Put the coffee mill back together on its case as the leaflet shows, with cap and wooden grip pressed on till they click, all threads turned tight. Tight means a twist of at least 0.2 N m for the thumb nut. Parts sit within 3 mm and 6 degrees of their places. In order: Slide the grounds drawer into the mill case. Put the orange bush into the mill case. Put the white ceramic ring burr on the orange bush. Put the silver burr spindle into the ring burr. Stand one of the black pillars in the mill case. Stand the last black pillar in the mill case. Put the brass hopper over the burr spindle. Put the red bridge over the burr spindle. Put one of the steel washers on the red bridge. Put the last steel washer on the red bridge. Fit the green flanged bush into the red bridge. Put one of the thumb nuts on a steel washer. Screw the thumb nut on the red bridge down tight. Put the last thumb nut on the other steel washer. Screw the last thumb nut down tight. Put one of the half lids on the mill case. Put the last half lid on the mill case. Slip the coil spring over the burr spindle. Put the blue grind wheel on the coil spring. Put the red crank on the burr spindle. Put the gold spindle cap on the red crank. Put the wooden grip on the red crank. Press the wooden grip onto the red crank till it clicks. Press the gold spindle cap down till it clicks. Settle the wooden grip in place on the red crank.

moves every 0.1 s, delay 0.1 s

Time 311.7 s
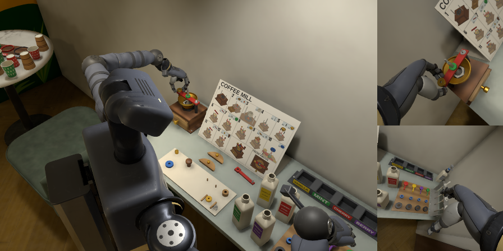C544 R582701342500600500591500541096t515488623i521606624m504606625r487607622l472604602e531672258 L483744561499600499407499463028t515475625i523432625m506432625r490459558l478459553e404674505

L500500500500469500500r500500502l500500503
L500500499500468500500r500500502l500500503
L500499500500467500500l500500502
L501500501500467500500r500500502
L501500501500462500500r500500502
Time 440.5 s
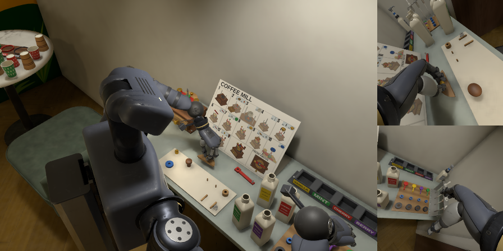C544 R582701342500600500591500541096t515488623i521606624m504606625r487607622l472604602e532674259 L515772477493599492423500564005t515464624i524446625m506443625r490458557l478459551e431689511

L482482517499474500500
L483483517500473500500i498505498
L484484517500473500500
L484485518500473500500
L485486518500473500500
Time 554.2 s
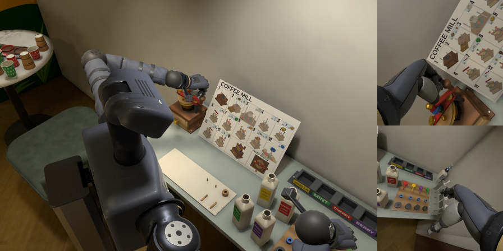C544 R582701340500600501591500541096t515488623i521606624m504606625r487607622l472604602e532674258 L510731534512593535411526462000t521456580i517450625m506457575r490460566l478462560e406668505

hold
R499499506 L491522514
L490523514
L490524515
R499498508 L490526516i501507497
hold
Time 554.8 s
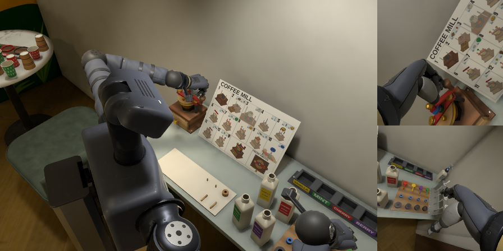C544 R582701340500600501591500541096t515488623i521606624m504606625r487607622l472604602e531674258 L510732535512593535411526462000t521456580i517451625m506457575r490460566l478462560e406668505

Li501508497
Li501507497
Li501507498
Li501509497
Li501508497
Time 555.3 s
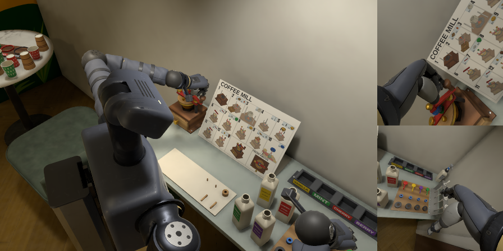C544 R582701340500600501591500541096t515488623i521606624m504606625r487607622l472604602e532674258 L510731535513593536411527462000t521456580i517450625m506457575r490460566l478462560e406668505

Li502511496
Li501509497
L490524513
L491521510
L494515507i501509497
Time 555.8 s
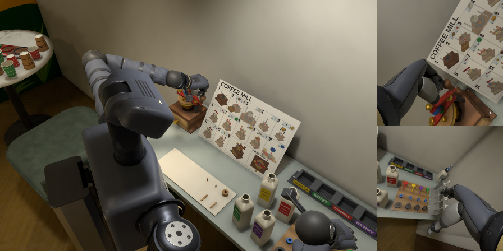C544 R582701340500600501591500541096t515488623i521606624m504606625r487607622l472604602e532674258 L510732535512593536411526462000t521456580i517451625m506457575r490460566l478462560e406668505

L496510504
L498504501i502510496
L498498499i502510496
L498493499
R499500500 L500489500i501505498
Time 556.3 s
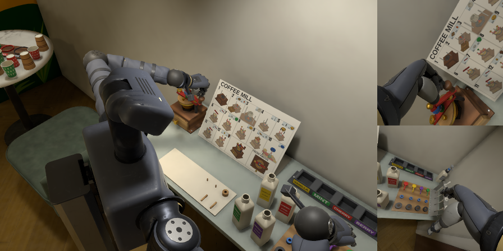C544 R582701342500600500591500541096t515488623i521606624m504606625r487607622l472604602e532674259 L510731534509593535411523460000t521456580i518458622m506457575r490460566l478462560e406669506

L501486500i500503499
L502485499i500499500
L501488499i499494502
L500493499
Li499495502
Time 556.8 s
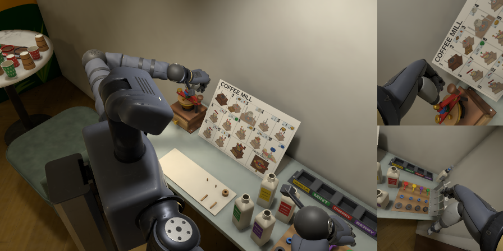C544 R582701342500600500591500541096t515488623i521606624m504606625r487607622l472604602e532674258 L510724534508594535411522459000t521457581i518457623m506457575r490460566l478462560e406668505

L499500500
Li499498501
Li500499500
hold
hold
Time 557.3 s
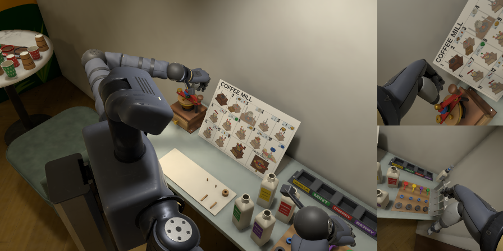C544 R582701342500600500591500541096t515488623i521606624m504606625r487607622l472604602e531674258 L510723534508594535411522460000t521456580i517453624m506457575r490460566l478462560e406667505

L494498506498498498500e493498497
L488496513495495495500
L480493521492492491500
L473492527489489488500
R500500500 L470493530489488487500
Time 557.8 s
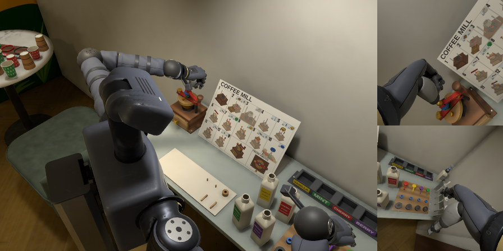C544 R582701342500600500591500541096t515488623i521606624m504606625r487607622l472604602e531674258 L506722539512595529416525452000t521456580i518452624m506457575r490460566l478462560e401664502

L471496529490488487500
L476502523492491489500
L483508516495493491500
L491512508
L498512503499499499500
